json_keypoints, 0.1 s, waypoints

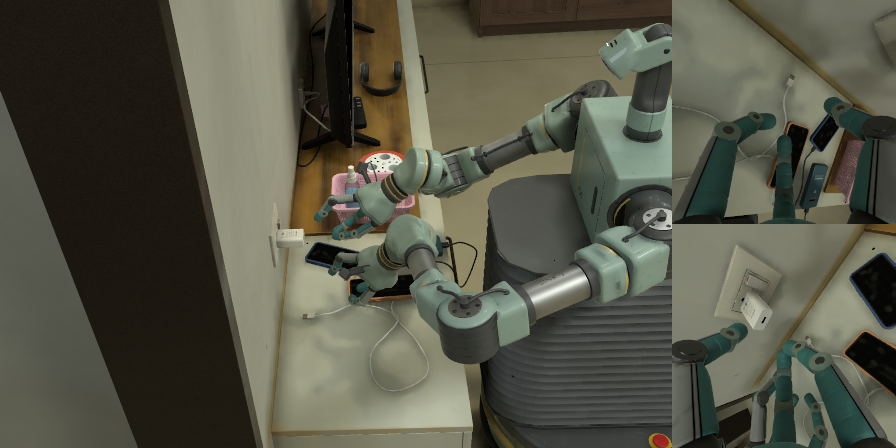R 604 -59 221, 76 1 -65, -65 -1 -76, 29, tips 0 -54 147, 6 4 150, -6 3 150. L 572 35 136, 50 -28 -82, 72 -40 57, 48, tips 0 58 147, 16 -10 147, -17 -10 147. Base. Camera 507 1217 1280, 6 -77 -63, -100 -2 -7
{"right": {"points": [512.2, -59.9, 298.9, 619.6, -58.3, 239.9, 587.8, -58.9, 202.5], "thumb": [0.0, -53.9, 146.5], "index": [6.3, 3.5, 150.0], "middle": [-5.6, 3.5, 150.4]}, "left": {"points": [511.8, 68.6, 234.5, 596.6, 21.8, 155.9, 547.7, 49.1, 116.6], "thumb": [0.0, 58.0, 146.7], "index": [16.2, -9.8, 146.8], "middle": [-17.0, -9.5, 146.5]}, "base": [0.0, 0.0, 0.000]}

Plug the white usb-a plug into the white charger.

{"right": {"points": [512.8, -63.3, 297.0, 615.3, -61.7, 232.3, 593.2, -62.1, 206.3], "index": [-0.3, 2.6, 146.4], "middle": [0.6, 2.8, 146.4]}, "left": {"points": [511.9, 68.7, 234.3, 596.7, 21.9, 155.6, 547.9, 49.2, 116.4], "thumb": [0.0, 57.8, 146.7], "index": [16.1, -9.9, 146.8], "middle": [-17.0, -9.3, 146.6]}, "base": [0.2, 0.1, 0.001]}
